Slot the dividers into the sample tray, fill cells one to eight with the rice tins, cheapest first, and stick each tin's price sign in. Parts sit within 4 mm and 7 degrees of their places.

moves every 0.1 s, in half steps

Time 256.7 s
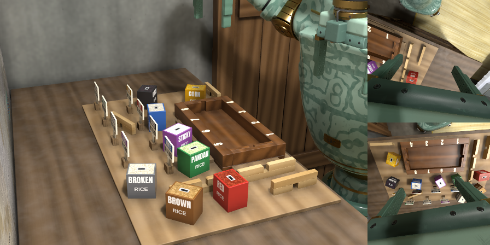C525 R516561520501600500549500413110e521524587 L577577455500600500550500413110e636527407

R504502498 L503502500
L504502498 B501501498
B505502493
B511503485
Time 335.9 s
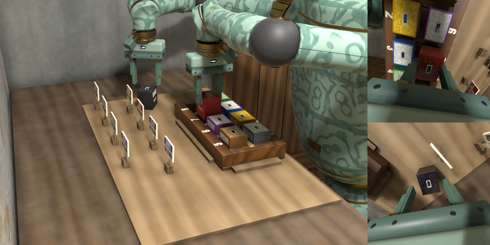C525 R472617566501600500402501521062e517562622 L515613519500600499406500465045e545556450

L503514497
L503518500
L504522498
L504528498
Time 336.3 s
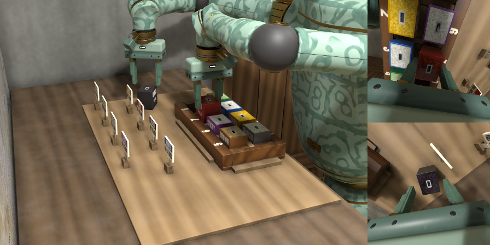C525 R472617566501600500402501521062e517562622 L515617519500600499406500465045e545558450

L504530498
L504528498
L504520498
L504510498
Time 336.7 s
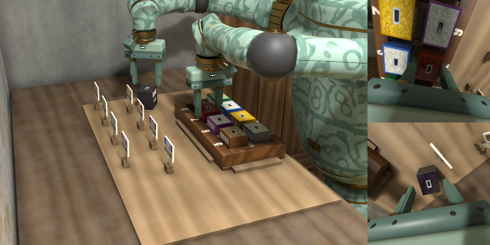C525 R472617566501600500402501521062e517562622 L515622519500600499406499465045e545562450

L504504498
hold
hold
R503510500 L503502497500500500510
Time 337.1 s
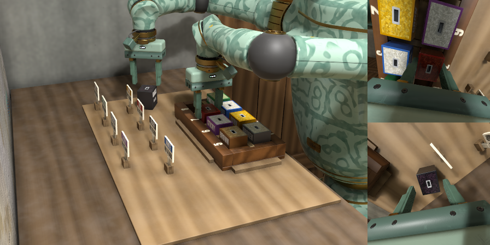C525 R472617566501600500402501521062e517562622 L515623519500600499406499466048e545562450

R503522500 L503498497500500500506
R504532501500498500500 L504482498
R503534500 L504464495
R504528498 L511450481
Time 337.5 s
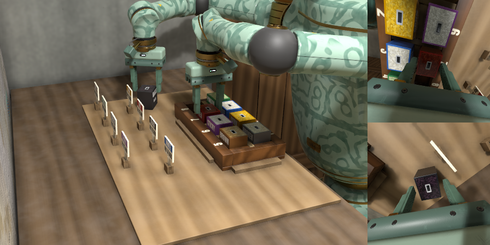C525 R472624566501600500402501520062e517564622 L515618518500600499406499466051e545559450

R503522497499500502460 L519448461500500500494
R504512498499500502460 L531458432e512480455
R504504498500500500460 L541470411
R504502498500500500490 L547480398
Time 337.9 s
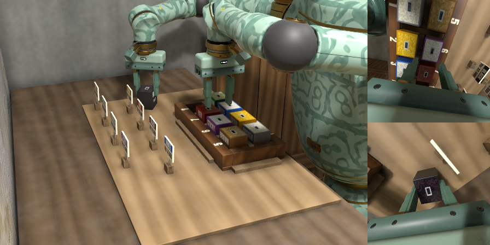C525 R472626566501600500402501520045e517566622 L522609504499600500406499466045e549553437

R504502498500500500490 L548484397
R504502498500500500490 L549484395
R504500498 L549484395
R504486498 L548486397
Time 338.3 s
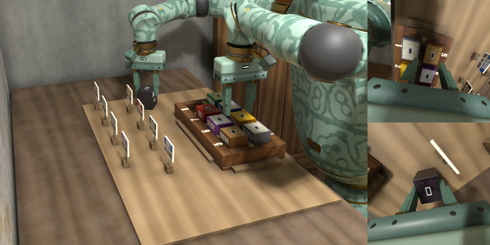C525 R472626566501600500402501520045e517566622 L532606483499600500406499466045e560551416

R507466495 L548484397
R516444487502496501500 L549484395e561502434
R529436478502488501500 L551484394
R549446460500478500500 L549486392
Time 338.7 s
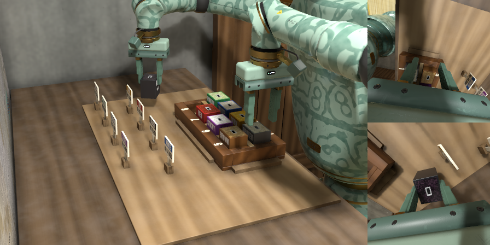C525 R476615563500600500401500515045e518562622 L542602463499600500406500466045e577551399

R568462447500472500500 L549484395
R580478439501468498500 L549484395
R583488436501466498500 L549486395
R584494435500466497500 L545488400
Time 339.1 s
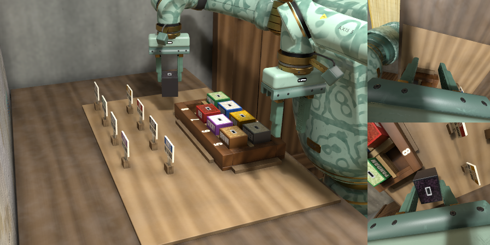C525 R492610551500600501400500491045e515559619 L552598442500600501406500466045e600554387

R583496436498466499500 L542494407
R577500440498468499500 L534506429497500497500
R569504446500472500500e485496474 L524518450
R550514459501478498500 L512516473
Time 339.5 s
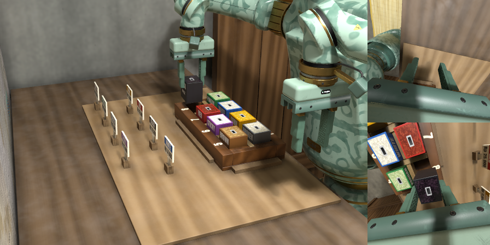C525 R506610540500600501405500470045e511558611 L558600429501600500406501466045e616558383

R534520472500486497500
R520516486498494499500
R508506494
hold
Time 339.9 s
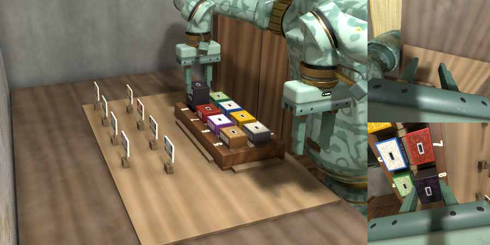C525 R509613538501600500406501466045e509558608 L558600429501600499406501466045e616558383

hold
R503504497501500498500
R502508494
R504512495
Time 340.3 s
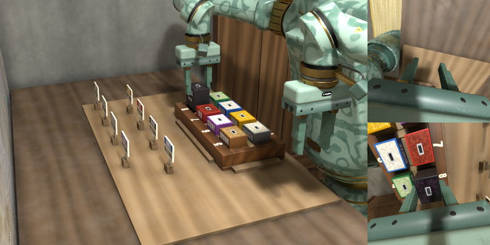C525 R509614538502600501406502466045e509559607 L558600429501600499406501466045e616558383

R503516497
R504520498
R503522497
R503526497
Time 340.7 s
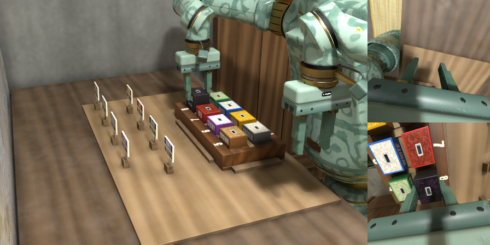C525 R509618537502600501406502466045e508561607 L558600429501600499406501466045e616558383

R504530498
R504526498
R503520497
R504510498
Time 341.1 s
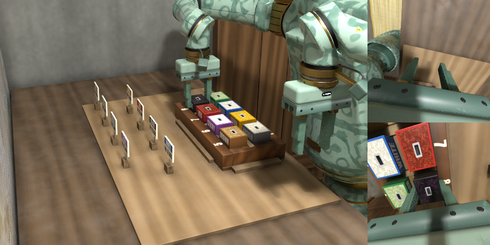C525 R510623538502600501406502466045e508564607 L558600429501600499406501466045e616558383

R504504498
hold
hold
R503504497501500498510
R503504497501500498506
